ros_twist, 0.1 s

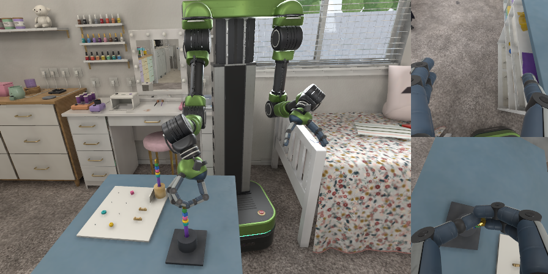R 767 -350 878, 65 -28 -71, 0 -93 38, 0, tips 0 -7 128, 12 1 127, -12 13 131. L 509 142 920, 75 -13 -64, -18 -98 0, 126, tips 0 75 145, 12 -74 147, -12 -74 147. Camera 1308 -350 1333, -91 11 -40, 13 99 -3

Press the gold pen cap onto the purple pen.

right_twist: {linear: {x: 0.000, y: 0.000, z: 0.000}, angular: {x: 0.00, y: 0.00, z: 0.00}}
right_gripper: {position: 0.000}
right_thumb: {thumb_x: 0.000, thumb_y: -0.018, thumb_z: 0.008}
right_index: {index_x: 0.000, index_y: 0.010, index_z: 0.000}
right_middle: {middle_x: 0.000, middle_y: 0.020, middle_z: 0.015}
left_twist: {linear: {x: 0.000, y: 0.000, z: 0.000}, angular: {x: 0.00, y: 0.00, z: 0.00}}
left_gripper: {position: 0.126}
left_thumb: {thumb_x: 0.000, thumb_y: 0.000, thumb_z: 0.000}
left_index: {index_x: 0.000, index_y: 0.000, index_z: 0.000}
left_middle: {middle_x: 0.000, middle_y: 0.000, middle_z: 0.000}
